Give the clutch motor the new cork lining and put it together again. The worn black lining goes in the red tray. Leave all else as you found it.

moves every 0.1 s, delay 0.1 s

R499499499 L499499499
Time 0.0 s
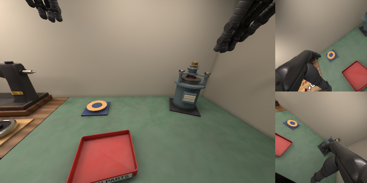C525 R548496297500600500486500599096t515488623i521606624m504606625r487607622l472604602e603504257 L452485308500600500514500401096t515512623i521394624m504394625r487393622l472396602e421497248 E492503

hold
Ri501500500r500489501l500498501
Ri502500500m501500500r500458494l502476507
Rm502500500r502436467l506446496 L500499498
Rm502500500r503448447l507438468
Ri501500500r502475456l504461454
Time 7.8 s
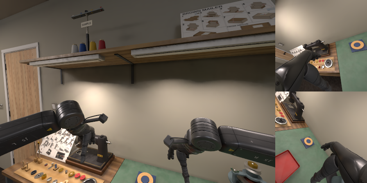C504 R541584345500600500486500599096t515488623i524605624m506606625r490540567l479539560e616545288 L444572355500600500514500401096t515512623i521394624m504394625r487393622l472396602e389545281 E492503

E488512
E463539
E430573
E403601
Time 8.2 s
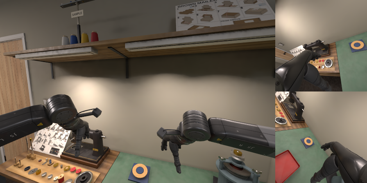C512 R526581349500600500473500596096t515488623i524605624m506606625r490540567l479539560e608542302 L428569347500600500527500404096t515512623i521394624m504394625r487393622l472396602e384542266 E484511

E392613
E399605
E425578
R500499499 L500499499
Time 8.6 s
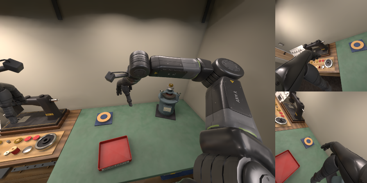C535 R477572351500600500438500578096t515488623i524605624m506606625r490540567l479539560e571533339 L388560311500600500562500422096t515512623i521394624m504394625r487393622l472396602e378533219 E462534

hold
hold
hold
hold
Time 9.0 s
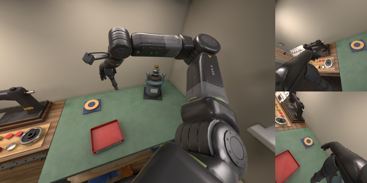C541 R465570349500600500430500572096t515488623i524605624m506606625r490540567l479539560e559531347 L380558300500600500570500428096t515512623i521394624m504394625r487393622l472396602e380531208 E456540

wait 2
R501498500
R501498505500502500500
R502498515499506500500
R505498529498512501500
R509498542498517501500e504500499
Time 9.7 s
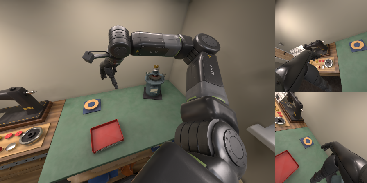C541 R465570352500600499433501574096t515488623i524605624m506606625r490540567l479539560e559531347 L380558300500600500570500428096t515512623i521394624m504394625r487393622l472396602e380531208 E456540

R514498555498521501500e503497498
R521498565499525500500e504497498
R531500572499529500500e503500499
R542502577499532500500e504501499
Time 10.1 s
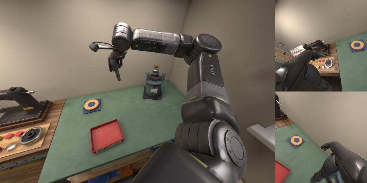C541 R470570372498600496455503589096t515488623i524605624m506606625r490540567l479539560e560531347 L380558300500600500570500428096t515512623i521394624m504394625r487393622l472396602e380531208 E456540

R553503578499534500500e505502499
R562503575500535499500e505500498
R571502570501535498500e504501499
R575501561502533498500e504501499
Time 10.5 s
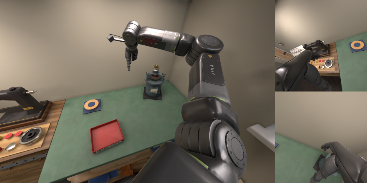C541 R489572403497600494498505600096t515488623i524605624m506606625r490540567l479539560e562532346 L380558300500600500570500428096t515512623i521394624m504394625r487393622l472396602e380531208 E456540

R576501550502531498500e505502499
R574500540502529497500e504500498
R567499530502525497500e503500499
R557498522503521497500e502500499
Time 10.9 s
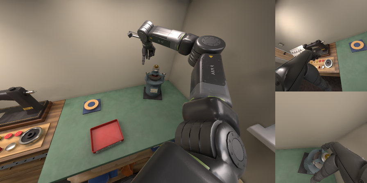C541 R518573425497600497540504592096t515488623i524605624m506606625r490540567l479539560e564532345 L380558300500600500570500428096t515512623i521394624m504394625r487393622l472396602e380531207 E456540

R544498514502516498500
R528497507502510498500
R514497502501505499500
hold
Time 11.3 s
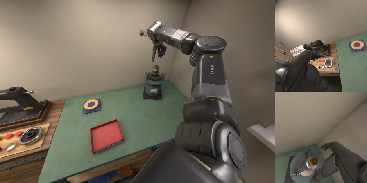C541 R536572432499600499560501580096t515488623i524605624m506606625r490540567l479539560e565532345 L380558300500600500570500428096t515512623i521394624m504394625r487393622l472396602e380531207 E456540

hold
hold
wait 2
R500497497
hold
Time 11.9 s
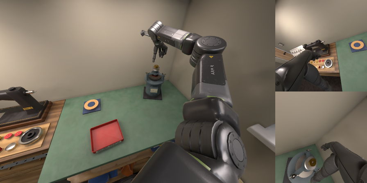C541 R537572432500600500561500579096t515488623i524605624m506606625r490540567l479539560e565532345 L380558300500600500570500428096t515512623i521394624m504394625r487393622l472396602e380531207 E456540

R500497497
hold
hold
R499502499500506500500t500502501i500495501m500498500
R498507499500511500500t500507501i500489501m500492500e489505506
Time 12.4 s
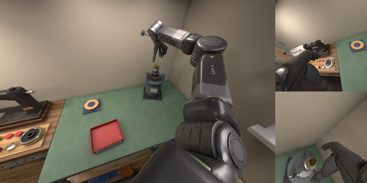C541 R537572432500600500561500579096t515488623i524605624m506606625r490540567l479539560e565532345 L380558300500600500570500428096t515512623i521394624m504394625r487393622l472396602e380531207 E456540

R497512499500514499500t500511501i500486501m500488500e485508508
R497514499500514499500t500512501i500488500m500488500e486512508
R497515499500514500500t500512500i500491500m500488500e485509507
R498515498501514500500t500506500i500496500m500494500
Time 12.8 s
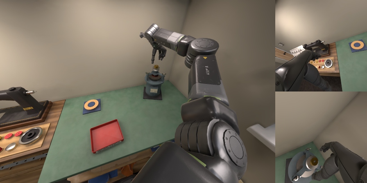C541 R537577432500600500573500568080t515498624i524591626m506595625r490540567l479539560e560535348 L380558300500600500570500428096t515512623i521394624m504394625r487393622l472396602e380531207 E456540

R499513498501514500500t500505500i500497500m500495500
R500511498500513500500t500505500i500498500r500500499
R499508499500508500500t501520499i499491500m500491499r500500497l500501498
R499506499t500503500i500499500m500498500r500500499l500501500
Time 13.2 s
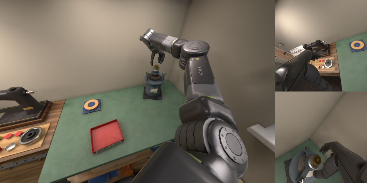C541 R536582432500600500585500553066t515506624i524586626m506588625r490540567l479539560e555537350 L380558300500600500570500428096t515512623i521394624m504394625r487393622l472396602e380531207 E456540

R500502498t500498500l500500501
R500500498500500500500r500500501
hold
Ri500501500
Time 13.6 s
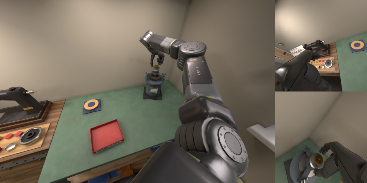C541 R536585432500600500586500550060t515510625i523584626m506585625r490540566l479539560e554538350 L380558300500600500570500428096t515512623i521394624m504394625r487393622l472396602e380531207 E456540

hold
R501499499t500506500i500495500m500494500
R504499499t500505500i500490500m500490500
R505499500t500505500i500494500m500495500
Rt500504500i500495500m500495500
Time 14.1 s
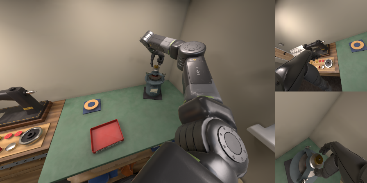C541 R536585432500600500586500550053t515513625i523580626m506581625r490540566l479539560e554538350 L380558300500600500570500428096t515512623i521394624m504394625r487393622l472396602e380531207 E456540

R501499499t500504500
hold
R500499498t500504499i500497499m500497499l500500499
Rt501515497i500492498m500492498r500501498l500500498
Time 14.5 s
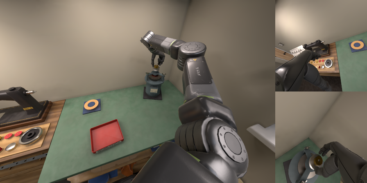C541 R537585433500600500586500550044t515517625i523576626m506576625r490540566l479539560e554538350 L380558300500600500570500428096t515512623i521394624m504394625r487393622l472396602e380531207 E456540

R500500498t500504500i500498500m500498500r500501500l500500499
R500500498t499498501i500502501m500502501r500500501l500500501
R500501498
hold
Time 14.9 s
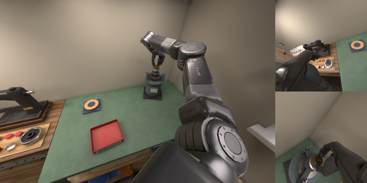C541 R537585433500600500586500550034t516523624i523572625m506573625r490541565l478539559e554538350 L380558300500600500570500428096t515512623i521394624m504394625r487393622l472396602e380531207 E456540

R500501499t500498500
hold
R500500498
R500500498
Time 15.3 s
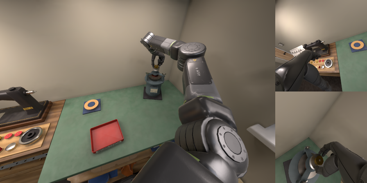C541 R537586433500600500586500550041t515519625i523575626m506575625r490540566l478539560e554539350 L380558300500600500570500428096t515512623i521394624m504394625r487393622l472396602e380531207 E456540

hold
R501501498
R500501498
R500501498
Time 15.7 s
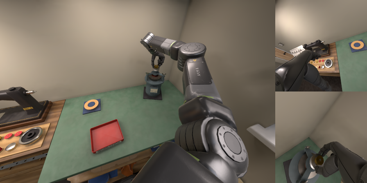C541 R537587433500600500586500550041t515519624i523575626m506575625r490540566l478539560e555539350 L380558300500600500570500428096t515512623i521394624m504394625r487393622l472396602e380531207 E456540

R500500499
R500500499
R500500498
R500501498
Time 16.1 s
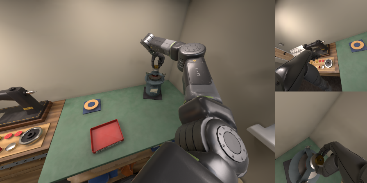C541 R537588433500600500586500550041t515518624i523575626m506575625r490540566l478539560e554539350 L380558300500600500570500428096t515512623i521394624m504394625r487393622l472396602e380531207 E456540

R500499499m501500500
R500498499
hold
hold
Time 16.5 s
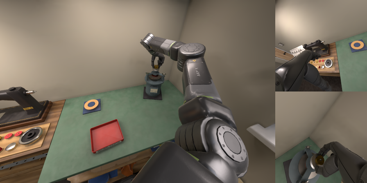C541 R537588433500600500586500550041t515519624i523575626m507575625r490540566l478539560e554539350 L380558300500600500570500428096t515512623i521394624m504394625r487393622l472396602e380531208 E456540

hold
hold
Rt500501500i500499500
R501498498t500505500i500494500m500495500
R501497497
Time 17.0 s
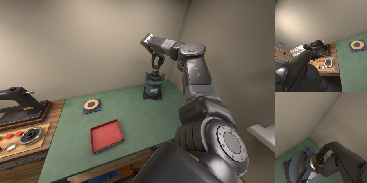C541 R537588433500600500586500550041t515519624i523574626m507575625r490540566l478539560e554539350 L380558300500600500570500428096t515512623i521394624m504394625r487393622l472396602e380531207 E456540

Rt500505500i500494500
R500497498t500499500i500501500m499495500
Rm500495500
Rm500495500
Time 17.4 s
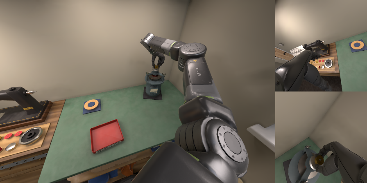C541 R537588432500600500586500550031t515523625i524569626m507569625r490540566l478539560e555539350 L380558300500600500570500428096t515512623i521394624m504394625r487393622l472396602e380531207 E456540

Rt500501500i500498500m500500499
Rt501512498i499492498m499496498r500500498l501500499
Rt502523494i499487497m499491496r500500497l501500497
R500498498500498500500t502524493i499488497m499489496
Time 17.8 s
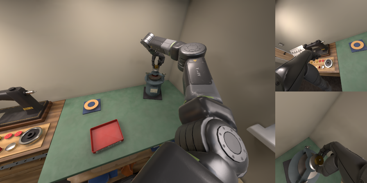C541 R537587432500600500586500550030t515523624i523569625m506567625r490540566l478539560e555539350 L380558300500600500570500428096t515512623i521394624m504394625r487393622l472396602e380531207 E456540

R500498498500487500500m500489496r500500497l501500497
R501498498500474500500t502522493i499489497m500487496r500500497l501501497
R501498498500467500500t501523493
R500498499500465500500t498526491i498487496m500487495r500500497l500500498
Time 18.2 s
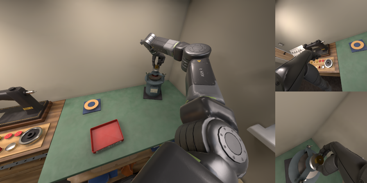C541 R538587432500600500577500564025t518526624i524566625m506565624r490540562l479539556e561540348 L380558300500600500570500428096t515512623i521394624m504394625r487393622l472396602e380531207 E456540

R499498499500465500500t494526491m500489495r500500497l500500498
R498498499500464501500t491526491l500500498
R499498499500464501500t490526491r500501497l500501498
R499498499501466501500
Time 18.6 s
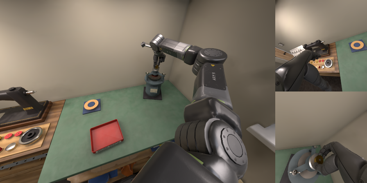C541 R537587433501600499540500592024t522527624i523566625m505564624r490540559l479540553e572543344 L380558300500600500570500428096t515512623i521394624m504394625r487393622l472396602e379531208 E456540

R501498498501478500500
R502498498501490500500i499489497m500486495r499501499l500501499
R502498499500498500500
hold
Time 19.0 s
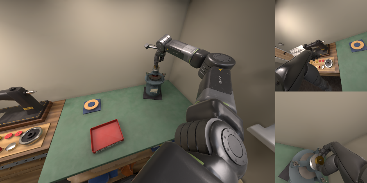C541 R537587433500600501508499600024t514527624i524565625m505566625r490541557l479541552e579546342 L380558300500600500570500428096t515512623i521394624m504394625r487393622l472396602e380531207 E456540

Rt500526491m500485494r500502499
Rt500513496i499495498m500492497r500501500
Rt500501500i499500500m500499500r500499500
Rt500499500i500501500m500501500
Rt500499500i500502500m500502500r500499500
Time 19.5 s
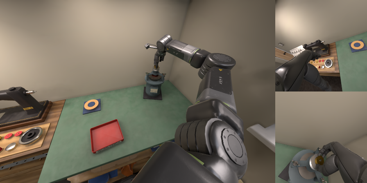C541 R537587433500600501508499600027t514524624i524565625m506566625r490542557l478541551e579546341 L380558300500600500570500428096t515512623i521394624m504394625r487393622l472396602e380531207 E456540

Rt499499500i500502500m500503500
Rt499498500i500503500m500503500
R500499498t500493500i500509500m500508500r500500502l501498502
Rt500487499i500514500m500513500r500499506l501497503
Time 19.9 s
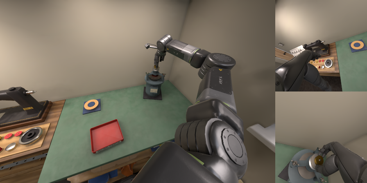C541 R537587433500600500508500600032t514522624i524568625m506570625r490541557l478541551e579546342 L380558300500600500570500428096t515512623i521394624m504394625r487393622l472396602e380531207 E456540

Rt501487500i500514500m500513500r500500505l500498505
Rt501492500r500500503
Rm501504500r500500502l500500503
Rr500500502
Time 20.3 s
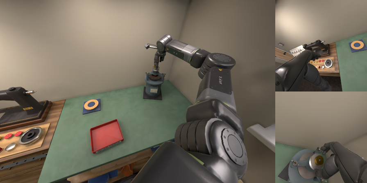C541 R537587433500600500508500600060t515509624i524583625m506584625r490541562l478539557e579546342 L380558300500600500570500428096t515512623i521394624m504394625r487393622l472396602e380531207 E456540

Rr500500502l501500502
Rr500500502
R500498496r500500502l501500502
R500498491r500500502
R499498486l500500501
R499498483
